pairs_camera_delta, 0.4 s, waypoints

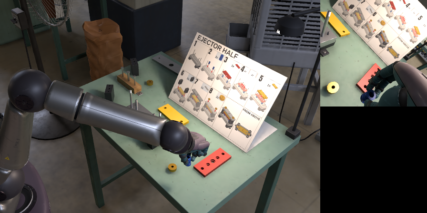R 89 161 1062, 2 75 66, 58 -55 60, 11, tips 16 33 124, 24 61 125, 5 56 125, -10 41 58, -22 41 53. Base. Camera 918, 0 -77 -64

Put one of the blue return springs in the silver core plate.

position x=-24 y=-84 z=-12 rotation rx=-0.1 ry=-6.8 rz=-5.8 grip=-11 thumb thumb_x=+0 thumb_y=+10 thumb_z=-3 index index_x=-1 index_y=-5 index_z=-1 middle middle_x=+0 middle_y=-4 middle_z=-2 ring ring_x=+0 ring_y=+0 ring_z=-1 little little_x=+0 little_y=+1 little_z=-2
